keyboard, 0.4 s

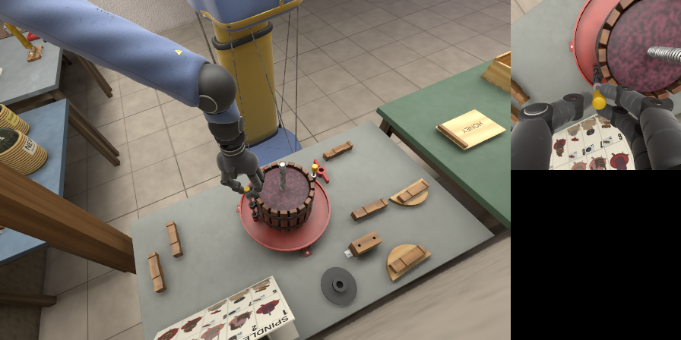R -103 631 359, 2 100 -8, 99 -3 -17, 5, tips 0 -15 176, 15 14 177, -15 12 177. Base. Camera 1631, -9 82 56, 99 11 0

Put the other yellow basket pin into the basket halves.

> f31 x5
